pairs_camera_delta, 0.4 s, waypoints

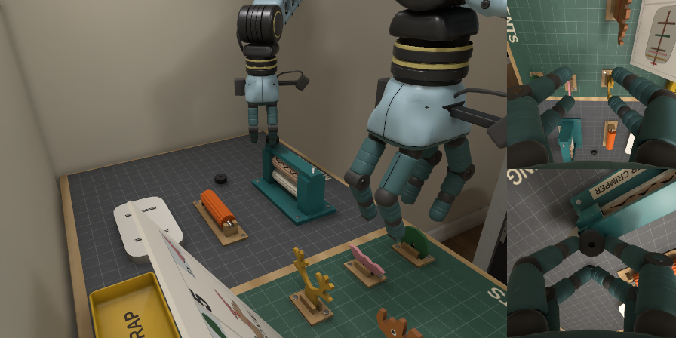R 20 -66 782, 3 89 46, 0 46 -89, 20, tips 19 -18 130, 19 19 130, -19 6 126, -19 -6 126. L 152 40 382, 4 89 46, -89 24 -40, 40, tips 19 28 131, 19 -28 131, -19 -28 131, -19 28 131. Base. Camera 411, -3 -89 -46

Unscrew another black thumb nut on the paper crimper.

R: position x=+12 y=+7 z=-16 rotation rx=-2.2 ry=-57.9 rz=-30.1 grip=-15 thumb thumb_x=+0 thumb_y=+13 thumb_z=-5 index index_x=+0 index_y=-20 index_z=-8 middle middle_x=+0 middle_y=-6 middle_z=-3 ring ring_x=+0 ring_y=+6 ring_z=-3 | L: position x=+1 y=+0 z=+0 rotation rx=+0.1 ry=+0.0 rz=+0.0 thumb thumb_x=+0 thumb_y=+0 thumb_z=+0 index index_x=+0 index_y=+0 index_z=+0 middle middle_x=+0 middle_y=+0 middle_z=+0 ring ring_x=+0 ring_y=+0 ring_z=+0 | base forward=+0 left=+0 turn_left=+0.0
